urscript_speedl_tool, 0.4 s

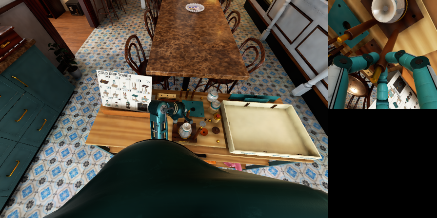R 79 628 338, 16 96 25, -94 22 -26, 14, tips 0 -15 151, 13 7 151, -13 8 151. Base. Head -11 59. Camera 869, 0 85 52, 100 0 0

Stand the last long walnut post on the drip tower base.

speedl(in_tool([0.128, 0.037, -0.021, 0.01, 0.05, 0.13]), a=5)
rq_move(220)
set_thumb([0.000, 0.000, 0.000])
set_index([0.000, 0.000, 0.000])
set_middle([0.000, 0.000, 0.000])
set_base([0.000, 0.000, 0.000])
set_head([0.00, 0.00])
